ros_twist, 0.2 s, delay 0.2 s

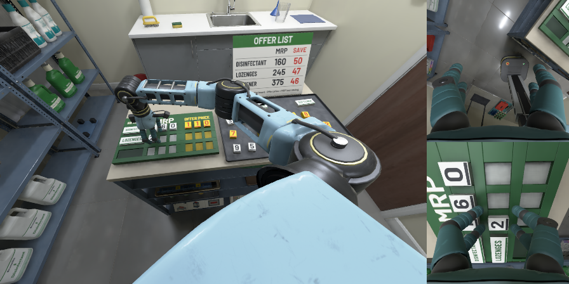R 561 -98 46, 0 0 -100, -84 55 0, 45, tips 19 -31 131, 19 31 131, -19 31 131, -19 -31 131. L 472 273 277, 0 0 -100, 0 -100 0, 112, tips 19 66 131, 19 -66 131, -19 -66 131, -19 66 131. Base. Head -40 54. Camera 110 -46 528, 44 -38 -81, -64 -77 0

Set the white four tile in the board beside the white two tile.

right_twist: {linear: {x: -0.061, y: -0.147, z: 0.040}, angular: {x: -0.01, y: -0.01, z: 0.04}}
right_gripper: {position: 0.046}
right_thumb: {thumb_x: 0.000, thumb_y: 0.000, thumb_z: 0.000}
right_index: {index_x: 0.000, index_y: 0.000, index_z: 0.000}
right_middle: {middle_x: 0.000, middle_y: 0.000, middle_z: 0.000}
right_ring: {ring_x: 0.000, ring_y: 0.000, ring_z: 0.000}
left_twist: {linear: {x: 0.001, y: 0.002, z: -0.001}, angular: {x: 0.00, y: 0.00, z: 0.00}}
left_gripper: {position: 0.112}
left_thumb: {thumb_x: 0.000, thumb_y: 0.000, thumb_z: 0.000}
left_index: {index_x: 0.000, index_y: 0.000, index_z: 0.000}
left_middle: {middle_x: 0.000, middle_y: 0.000, middle_z: 0.000}
left_ring: {ring_x: 0.000, ring_y: 0.000, ring_z: 0.000}
cmd_vel: {linear: {x: 0.000, y: 0.000}, angular: {z: 0.00}}
head: {pan: 0.00, tilt: 0.00}
